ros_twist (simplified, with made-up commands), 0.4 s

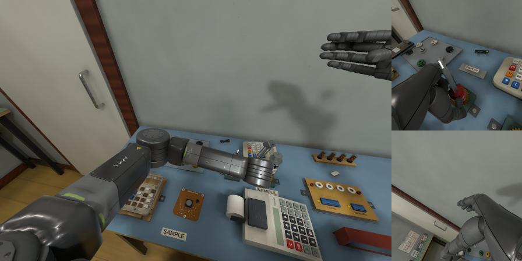R 461 -115 505, -19 98 -3, 98 19 -1, 96, tips 15 -12 123, 21 106 124, 4 106 125, -13 107 122, -28 104 102. L 496 22 47, 36 -16 -92, -40 -92 0, 17, tips 17 -25 107, 17 -69 107, 7 -45 63, -10 -41 57, -22 -41 51. Camera 103 29 568, 70 28 -65, 36 -93 -2

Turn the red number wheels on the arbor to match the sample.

right_twist: {linear: {x: 0.000, y: 0.000, z: 0.000}, angular: {x: 0.00, y: 0.00, z: 0.00}}
right_gripper: {position: 0.096}
right_thumb: {thumb_x: 0.000, thumb_y: 0.000, thumb_z: 0.000}
right_index: {index_x: 0.000, index_y: 0.000, index_z: 0.000}
right_middle: {middle_x: 0.000, middle_y: 0.000, middle_z: 0.000}
right_ring: {ring_x: 0.000, ring_y: 0.000, ring_z: 0.000}
right_little: {little_x: 0.000, little_y: 0.000, little_z: 0.000}
left_twist: {linear: {x: 0.001, y: 0.001, z: 0.002}, angular: {x: -0.01, y: 0.00, z: -0.53}}
left_gripper: {position: 0.002}
left_thumb: {thumb_x: 0.000, thumb_y: 0.000, thumb_z: 0.000}
left_index: {index_x: 0.000, index_y: 0.000, index_z: 0.000}
left_middle: {middle_x: 0.000, middle_y: 0.000, middle_z: 0.000}
left_ring: {ring_x: 0.000, ring_y: 0.000, ring_z: 0.000}
left_little: {little_x: -0.001, little_y: -0.002, little_z: 0.001}
